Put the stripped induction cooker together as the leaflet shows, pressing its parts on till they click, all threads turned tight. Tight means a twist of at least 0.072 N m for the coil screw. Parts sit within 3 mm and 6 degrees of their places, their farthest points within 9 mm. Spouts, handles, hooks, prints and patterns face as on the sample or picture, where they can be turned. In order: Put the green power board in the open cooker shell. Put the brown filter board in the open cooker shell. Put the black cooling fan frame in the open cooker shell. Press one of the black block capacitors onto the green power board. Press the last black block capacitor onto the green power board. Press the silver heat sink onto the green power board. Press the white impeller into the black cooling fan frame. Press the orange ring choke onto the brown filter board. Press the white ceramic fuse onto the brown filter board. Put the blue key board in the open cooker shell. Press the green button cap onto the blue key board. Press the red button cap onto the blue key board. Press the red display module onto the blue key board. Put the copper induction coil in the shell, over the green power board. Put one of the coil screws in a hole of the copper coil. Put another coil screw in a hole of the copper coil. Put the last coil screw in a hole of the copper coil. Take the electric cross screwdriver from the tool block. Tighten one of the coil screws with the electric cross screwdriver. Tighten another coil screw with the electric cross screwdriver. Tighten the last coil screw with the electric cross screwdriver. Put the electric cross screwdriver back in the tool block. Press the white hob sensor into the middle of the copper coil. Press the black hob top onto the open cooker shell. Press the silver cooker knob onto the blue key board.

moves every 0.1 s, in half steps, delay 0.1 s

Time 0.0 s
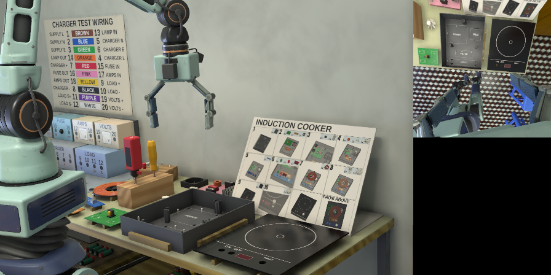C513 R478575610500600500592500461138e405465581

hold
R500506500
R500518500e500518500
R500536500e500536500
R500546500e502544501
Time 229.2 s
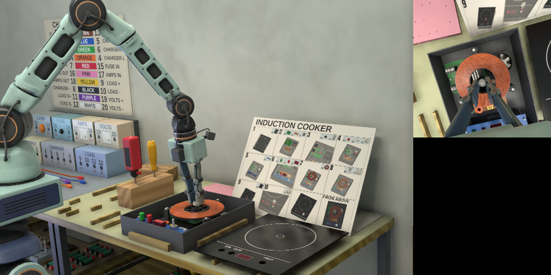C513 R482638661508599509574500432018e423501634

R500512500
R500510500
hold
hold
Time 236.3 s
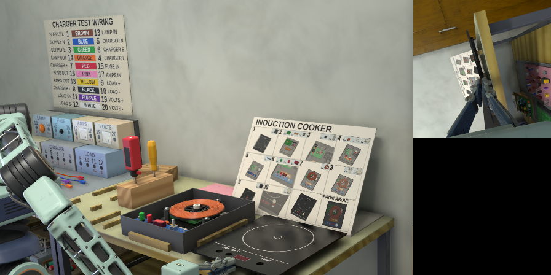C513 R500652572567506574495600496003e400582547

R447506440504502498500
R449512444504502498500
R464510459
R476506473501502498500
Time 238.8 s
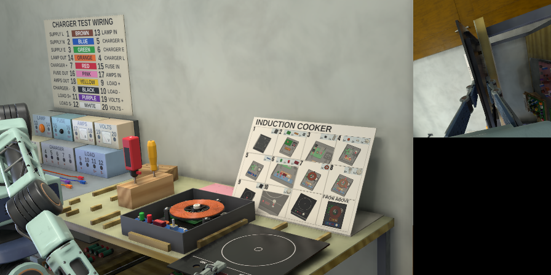C513 R495654566567484572510599512022e399602552

R500500500500500500478
hold
hold
hold
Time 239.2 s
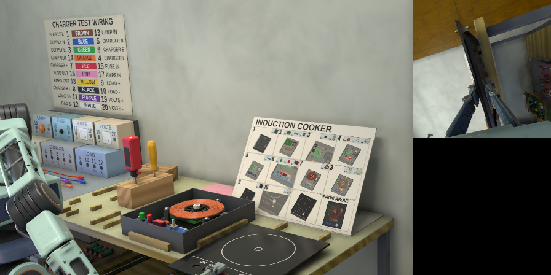C513 R495654566567484572510599512010e399602552

hold
hold
hold
hold
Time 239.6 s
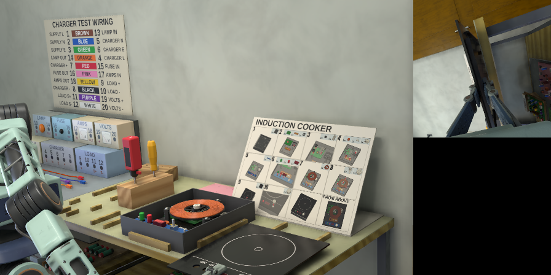C513 R495654567567485572510599512008e399602552

R500494500504500498500
R500490500505500496500
R498480499
R500466500
R501446503
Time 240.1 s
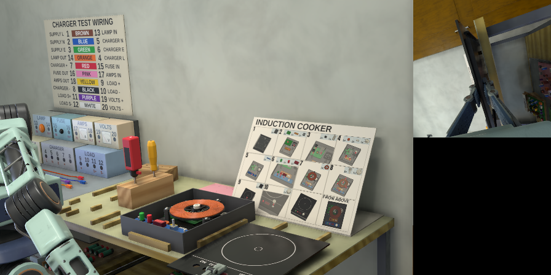C513 R495653566567485572510599512008e399600551

R502430508506500494500
R505424516505498496500
R506432526502496497500
R504450525
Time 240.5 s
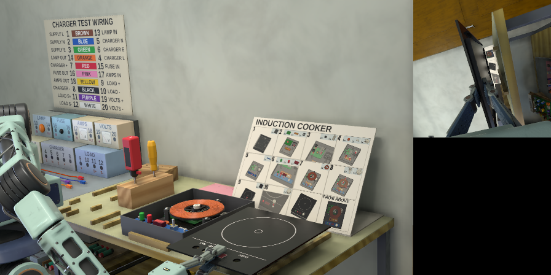C513 R496641568568485572509599512008e395587546

R502470517502498497500
R502484508
hold
hold
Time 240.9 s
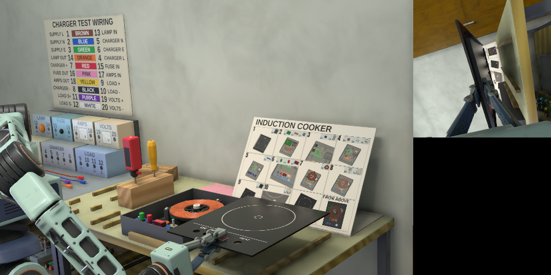C513 R497634572567487573508599509008e394579544

hold
R491496508
R482496520507500495500e480504495
R465496538e466496490
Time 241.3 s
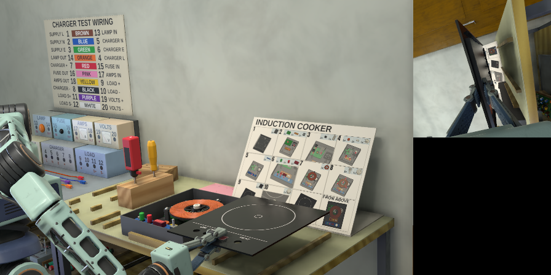C513 R497634572567487573509599510008e394578544

R452496553e460488489
R438494568e450482487
R431496576e451490488
R426498582e450490490
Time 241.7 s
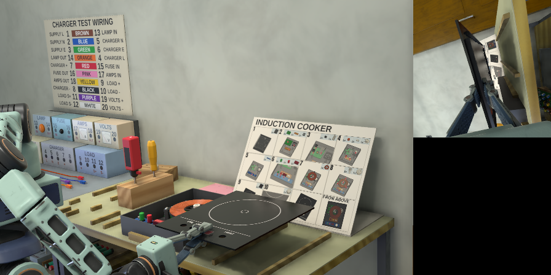C513 R487633583568487572509599510008e385574541

R427494580e454498492
R429496581e456500493
R426500582e453508494
R427498580503496495500e455508495
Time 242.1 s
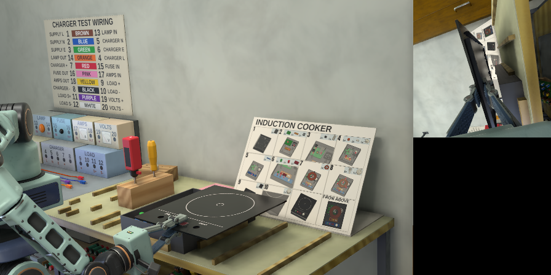C513 R471634601568487572509599510008e374571539

R429500581500496496500
R435502574498498496500
R444500562
R460498542502496497500
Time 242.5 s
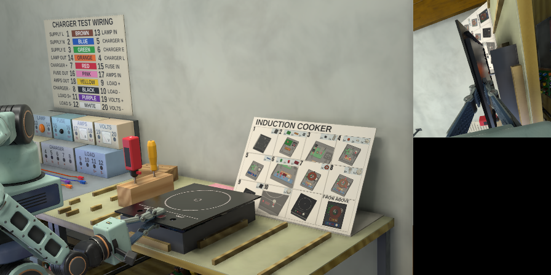C513 R455634620568490573508599506008e363571539

R475498527502496497500
hold
R496498502
hold
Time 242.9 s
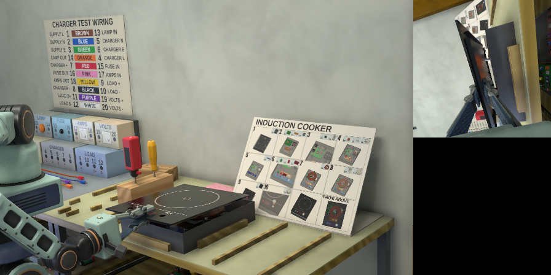C513 R451634624566491574508600505008e362571539

hold
R502504501503500495500
R502510501501500494500
R500512500500500496500
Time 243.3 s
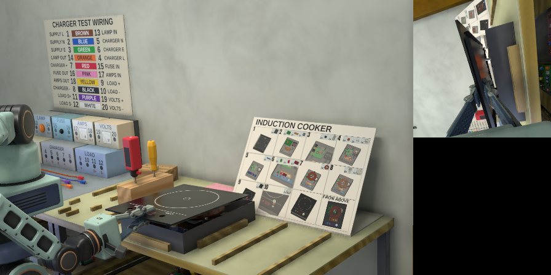C513 R451635625566491574508600504008e362572539

R499510502500500496500
R495504504
R493500505503498495500
R495498502503498499500
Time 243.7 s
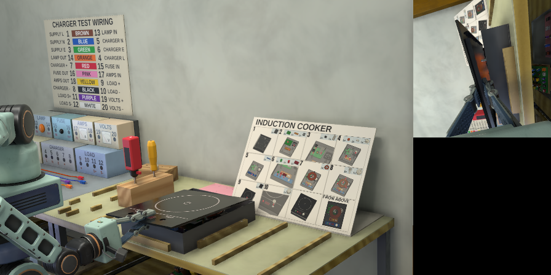C513 R450638625566492575509600502008e362573539

R497496501504500505500
R499494502503500506500
R502496501504498505500
R502498501504498500500
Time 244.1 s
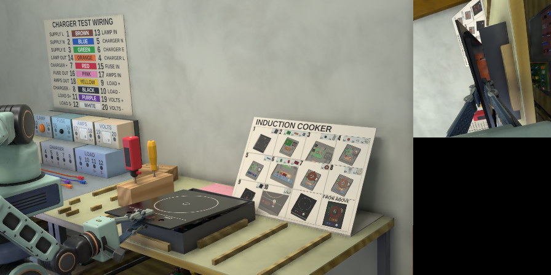C513 R450637625567495574505600503008e362571539

R502498501504500498500
hold
R500498500
hold
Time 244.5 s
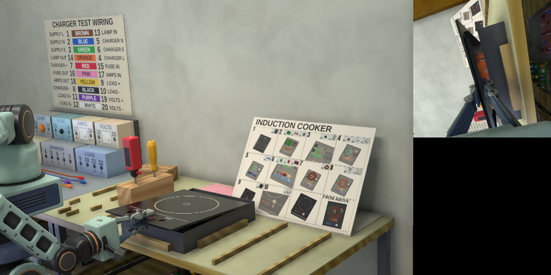C513 R450638625567495574503600504008e362571539

hold
R500500500500500500510
R500500500500500500507
R500500500
